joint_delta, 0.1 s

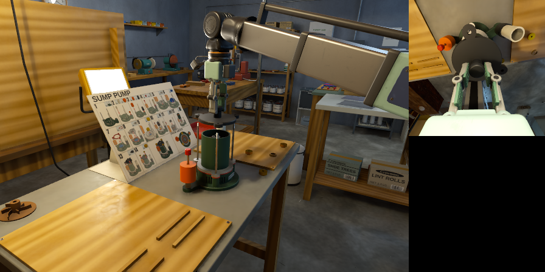R joints 16 104 141 141 0 -103 -8, 742 -205 232, 0 0 -100, -15 -99 0, 30. Torso joints 666. Base. Camera 372 487 406, 49 -81 -32, -86 -52 2

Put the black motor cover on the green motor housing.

R498497499499503504503486
